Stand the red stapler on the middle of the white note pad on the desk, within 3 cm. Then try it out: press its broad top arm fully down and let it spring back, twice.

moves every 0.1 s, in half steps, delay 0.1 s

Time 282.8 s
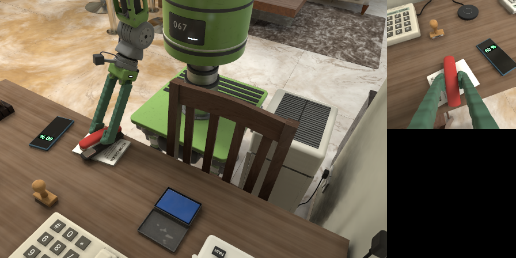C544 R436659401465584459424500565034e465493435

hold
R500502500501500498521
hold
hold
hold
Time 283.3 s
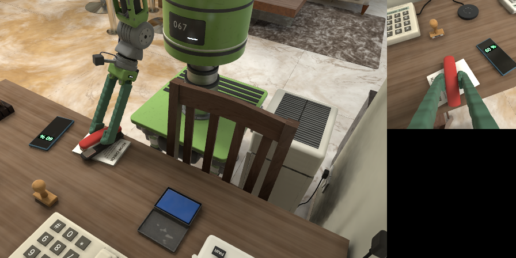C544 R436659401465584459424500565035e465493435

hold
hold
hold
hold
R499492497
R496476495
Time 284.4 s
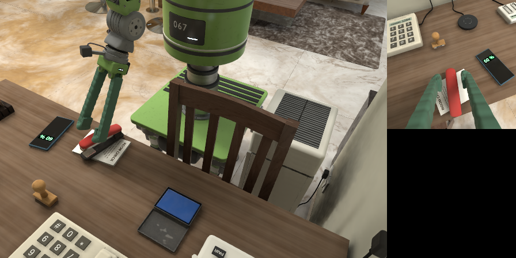C544 R430649395465584459425500566055e466484439

R490496490
hold
hold
R500502500500500500460
R500502500500500500460
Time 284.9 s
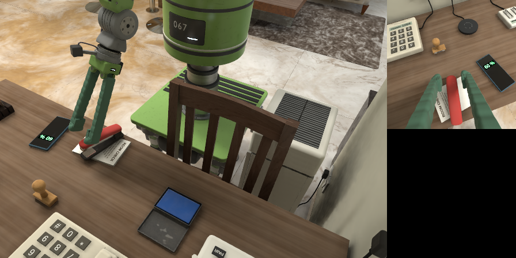C544 R427648392465585460425500566055e465483440

R500500500500500500460
R500500500500500500460
R500500500500500500460
R500500500500500500461
hold
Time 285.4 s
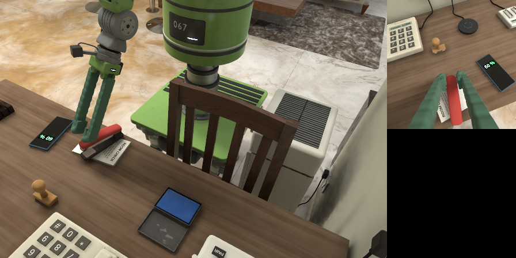C544 R427648392465585460425500566026e465483440

hold
hold
hold
hold
R500510500
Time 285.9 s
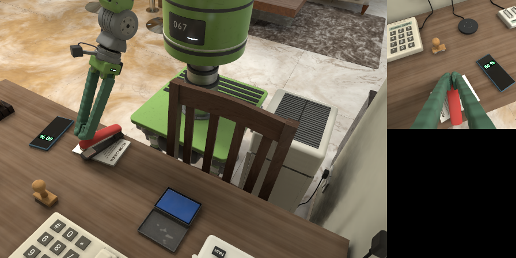C544 R427648392465585460425500566000e465483440

R499520497
R499526495
R500528496
R502528497500498500500
R501526498
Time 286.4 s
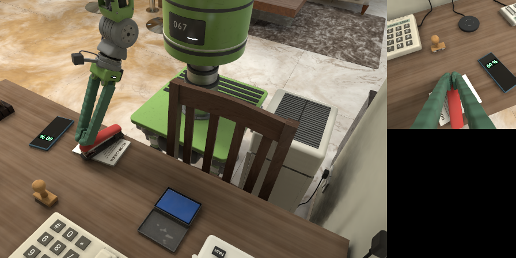C544 R427653391465584459425500566000e464488438

R502518501
hold
hold
R503508502
R503498502
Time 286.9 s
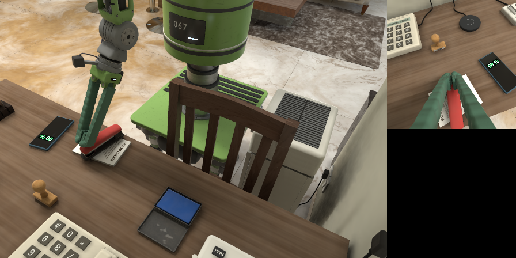C544 R427654390465584459424500565000e464489437

R505482503
R506470506
R504472505
R503480502
R502486501
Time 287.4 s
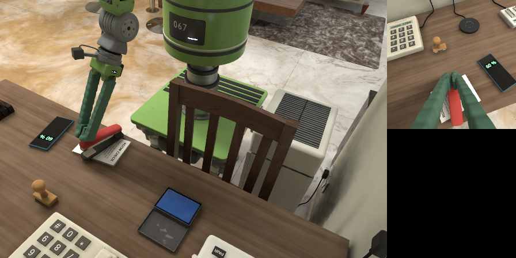C544 R428649391465585459424500565000e465484439

R500494500
R498510499
R497522498
R498528496
R498528496
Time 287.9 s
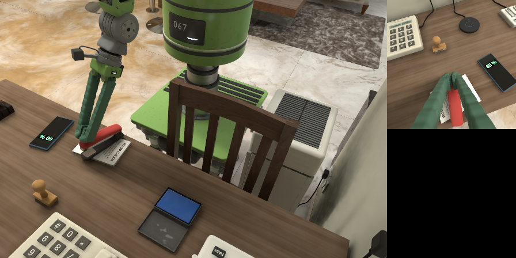C544 R427651391465585459424500565000e465485439

R498528499
R500526500
R502518501
hold
hold
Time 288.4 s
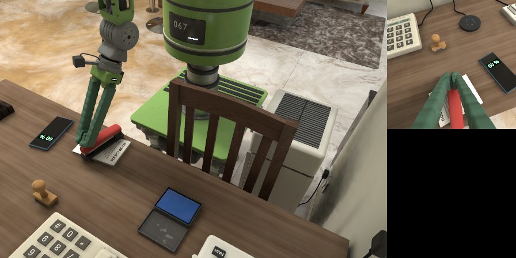C544 R427654390465584459424500565000e464490437

R502498501500500500540
R502476501500500500540
R502440504500500500540
R505414507500500500540
R514406515500500500540
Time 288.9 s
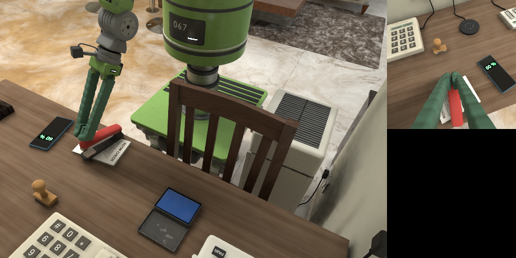C544 R427645391465584459424500565002e466483440

R523408525500500500540
R528412532500500500540
R530420536501500498540
R524438530501500498540
R518460522502500501540
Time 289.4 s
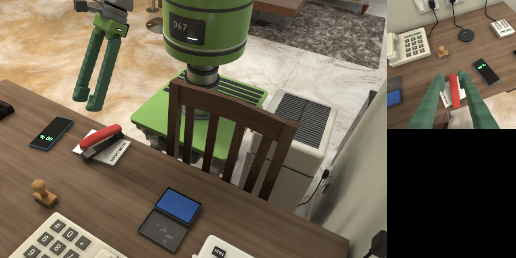C544 R434622399465584459424501565044e475461453

R508482509
R503494502
hold
hold
hold
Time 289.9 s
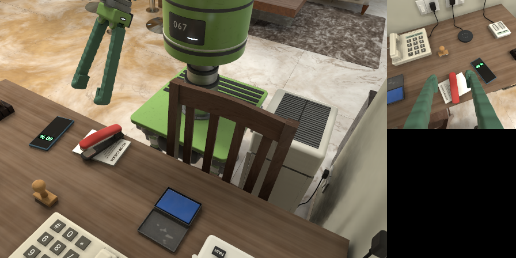C544 R436618401465584459424500565080e479455458

hold
hold
hold
hold
hold
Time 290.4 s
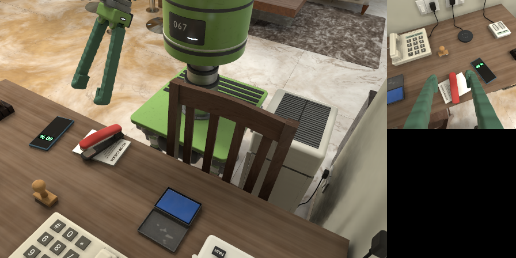C544 R436618401465584459424500565080e479455458

hold
hold
hold
hold
hold
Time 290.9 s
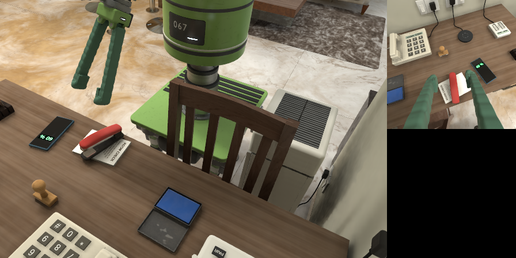C544 R436618401465584459424500565080e479455458

done
